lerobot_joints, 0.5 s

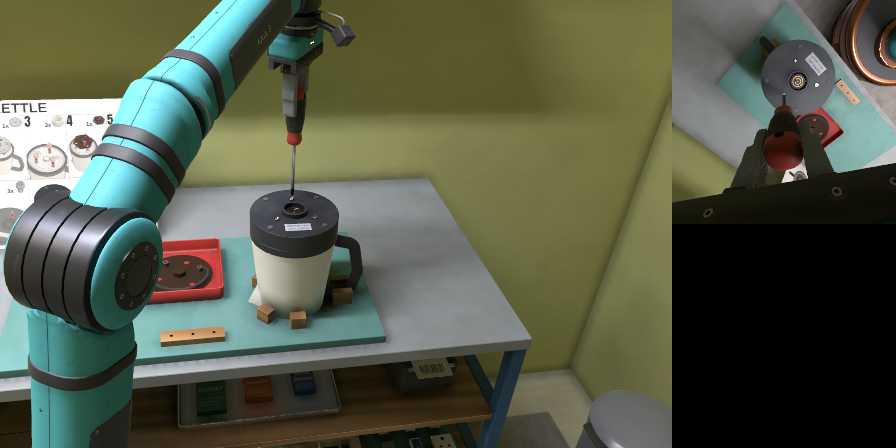R joints 56 8 66 0 106 -90, 423 -529 397, 0 0 -100, -57 82 0, 31. Base. Camera -412 10 811, 67 -51 -54, -57 -82 7
{"j1.pos": 55.6, "j2.pos": 7.8, "j3.pos": 65.6, "j4.pos": 0.0, "j5.pos": 106.3, "j6.pos": -90.2, "grip.pos": 28, "forward.pos": 0.0, "left.pos": 0.0, "turn_left.pos": 0.0}

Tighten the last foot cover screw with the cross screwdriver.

{"j1.pos": 55.6, "j2.pos": 7.5, "j3.pos": 66.8, "j4.pos": 0.2, "j5.pos": 105.4, "j6.pos": -140.8, "grip.pos": 20, "forward.pos": 0.0, "left.pos": -0.1, "turn_left.pos": 0.0}
